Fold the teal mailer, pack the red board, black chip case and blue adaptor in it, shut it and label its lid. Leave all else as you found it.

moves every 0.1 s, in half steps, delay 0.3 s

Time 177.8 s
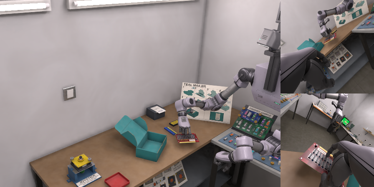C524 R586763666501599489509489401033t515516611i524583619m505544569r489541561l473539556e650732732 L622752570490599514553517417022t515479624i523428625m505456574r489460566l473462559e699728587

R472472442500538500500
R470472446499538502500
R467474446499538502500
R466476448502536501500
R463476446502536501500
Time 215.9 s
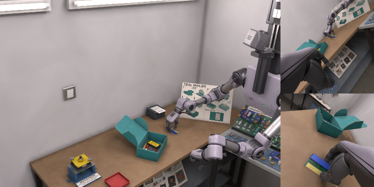C524 R568778711498600499419498441028t515521624i522564625m505564625r488541558l473539553e662722757 L589752574493599515540517410022t515479624i523428625m505456574r489460566l473462559e668728579

R472414458500488500500t501513498r500501499l500501499
R461428436500486500500
R454446421500486500500
R448458414500488500500
R447468413500488500500
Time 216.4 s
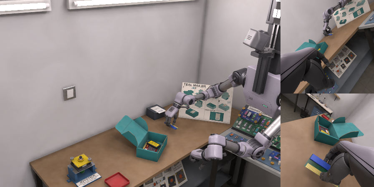C524 R563762705498600499423498436027t515521624i522563625m505563625r488542556l472540551e656717759 L589752575493599515540517410022t515479624i523428625m505456574r489460566l473462559e668728579

R448476411500486500500
R445480407500486500500
R443486406500488500500
R445490407500488500500
R445492407502488501500
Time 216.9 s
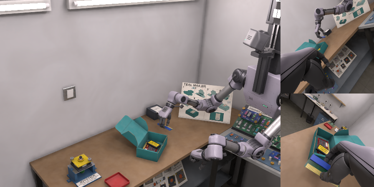C524 R551753684499600498431498428027t515521625i522563625m505563625r488543556l472540551e639732726 L590752574493599515540517410022t515479624i523428625m505456574r489460566l473462559e668728580

R443494406501488503500
R445496407499486502500
R445500407499486502500
R443502411501488503500
R457502432502492501500t502513497m500495499
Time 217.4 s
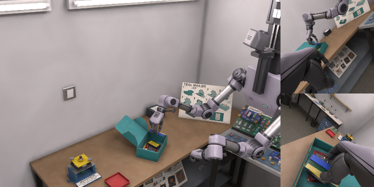C524 R534751655499600498442498419027t515521625i522563625m505563625r488543556l472540551e623727694 L590752574493599515540517410022t515479624i523428625m505456574r489460566l473462559e668728580

R479502466
R495504497499500502500
R502504505
hold
R500512500
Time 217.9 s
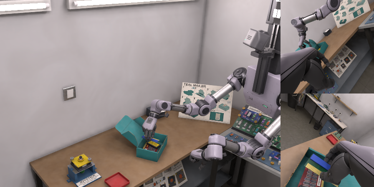C524 R523751638500600499449499414027t515521624i522563625m505564626r488543556l472540551e612712676 L589752574493599515540517410022t515479624i523428625m505456574r489460566l473462559e668728579

R499536502
R499558502
R500566500
R500562500
R500556500
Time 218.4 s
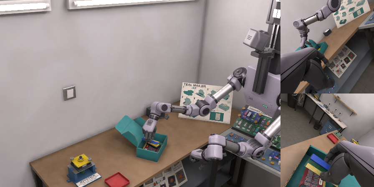C524 R523757639499600498449498414027t515521624i522563625m505564626r488543556l472540551e613713677 L590752574493599515540517410022t515479624i523428625m505456574r489460566l473462559e668728579

R500546500
R500534500
R500522500
hold
hold
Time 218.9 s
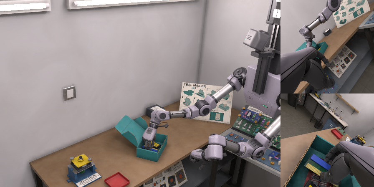C524 R524771639499600498449498414027t515521624i522563625m505564626r488543556l472540551e612713677 L590752574493599515540517410022t515479624i523428625m505456574r489460566l473462559e668728579

hold
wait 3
R499500497
hold
hold
hold
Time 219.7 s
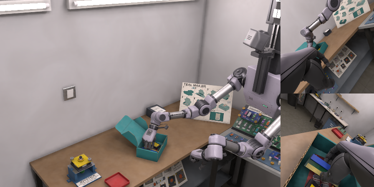C524 R524774639499600498448498414027t515521624i522563625m505564626r488543556l472540551e612712676 L590752574493599515540517410022t515479624i523428625m505456574r489460566l473462559e668728579

Rt502510498i500497499m500496498
Rt501503500i500499500m500499500
Rt500499500i500501500m500501500
hold
Rt499499500i500501500m500501500
Rt500498500i500502500m500502500
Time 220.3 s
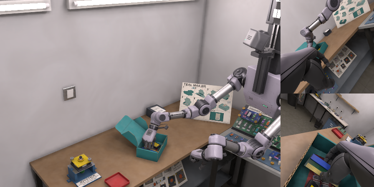C524 R523774638499600498449498414028t516521625i522564625m505564626r488543556l472540551e612712676 L590752574493599515540517410022t515479624i523428625m505456574r489460566l473462559e668728579

Rt500496500i500504500m500504500
Rt500494500i501509500m500509500r500499504l500499503
Rt500493500i501512500m500512500r500498506l501498505
Rt500491500i501513500m500513500r500497507l501498506
Ri501509500m500509500r500499505l500499505
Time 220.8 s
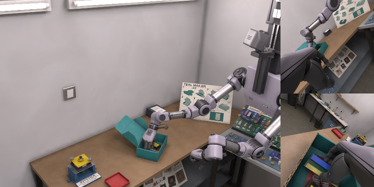C524 R523774638499600498449498414033t515519625i522566625m505566626r488543556l472540551e612712676 L590752574493599515540517410022t515479624i523428625m505456574r489460566l473462559e668728579

Rr500500504l500499504
Rt500499500i500502500
Rt500501500r500500502
Rt500502500
Rt500503500
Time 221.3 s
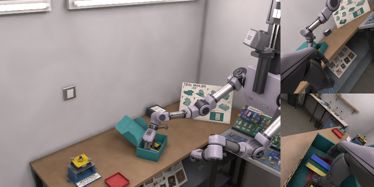C524 R523774638499600498449498414058t515508625i524582625m505582626r489540564l473538558e612712676 L590752574493599515540517410022t515479624i523428625m505456574r489460566l473462559e668728579

Rt500502500
hold
R500496500
R500472500
R500448500
R500436500
R500436500
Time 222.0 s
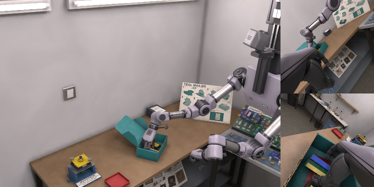C524 R523773638499600498449498414056t515511625i524582625m505582626r489540566l473537559e612712676 L590752574493599515540517410022t515479624i523428625m505456574r489460566l473462559e668728579

R500436500
R500442500
R500462500
hold
hold
